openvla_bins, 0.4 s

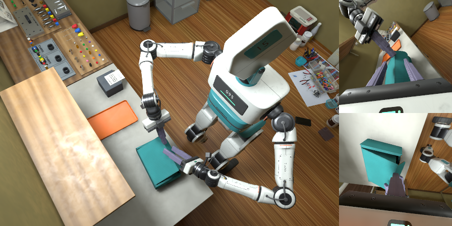R -27 144 1267, 24 77 59, 83 -48 29, 0. L 2 188 1259, -75 -42 52, 59 -5 81, 62. Base. Camera 2120, 4 -46 -89

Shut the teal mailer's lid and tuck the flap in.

122 116 108 128 128 128 1 128 122 114 141 151 128 108 128 128 128
